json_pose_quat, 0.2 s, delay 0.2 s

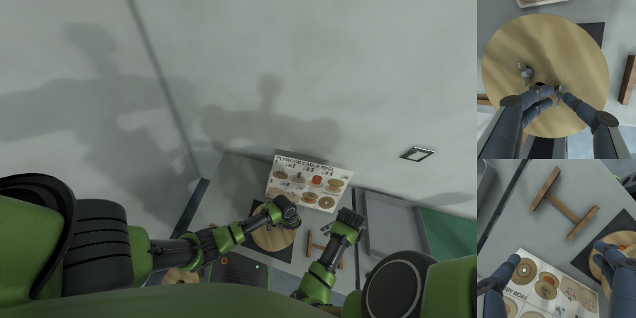R 352 -422 188, 0 0 -100, -56 83 0, 112, tips 0 -65 145, 12 64 147, -12 64 147. L 329 -178 144, 4 12 -99, -27 -95 -13, 13, tips 0 18 146, 12 -12 146, -12 -12 146. Base. Camera 102 7 1033, 55 9 -83, 15 -99 0
{"right": {"position": [0.352, -0.422, 0.188], "rotation": [0.001, 0.292, -0.956, -0.002], "gripper": 0.112, "thumb": [0.000, -0.065, 0.145], "index": [0.012, 0.064, 0.147], "middle": [-0.012, 0.064, 0.147]}, "left": {"position": [0.329, -0.178, 0.144], "rotation": [0.063, -0.988, 0.138, -0.010], "gripper": 0.013, "thumb": [0.000, 0.018, 0.146], "index": [0.012, -0.012, 0.146], "middle": [-0.012, -0.012, 0.146]}, "base": [0.000, 0.000, 0.000]}

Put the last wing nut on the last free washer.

{"right": {"thumb": [0.000, -0.065, 0.146]}, "left": {"position": [0.330, -0.166, 0.153], "rotation": [0.138, -0.981, 0.137, -0.019], "gripper": 0.056, "thumb": [0.000, 0.042, 0.144], "index": [0.012, -0.033, 0.147], "middle": [-0.012, -0.033, 0.147]}}
